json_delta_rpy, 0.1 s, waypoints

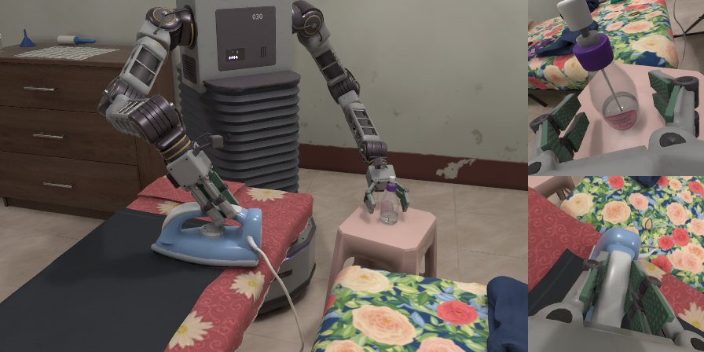R 748 -367 314, 27 48 -84, 87 -50 -1, 31. L 545 264 81, 81 -35 -46, -40 -92 0, 95. Camera 1624 -718 781, -82 42 -39, 46 89 -2

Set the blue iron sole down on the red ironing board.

{"right": {"position": {"x": 0.4, "y": -1.3, "z": 56.4}, "rotation": {"roll": 0.2, "pitch": 0.2, "yaw": -0.6}, "grip": 0.00}, "left": {"position": {"x": -36.2, "y": 15.0, "z": 30.1}, "rotation": {"roll": -0.3, "pitch": 0.3, "yaw": 0.0}}}
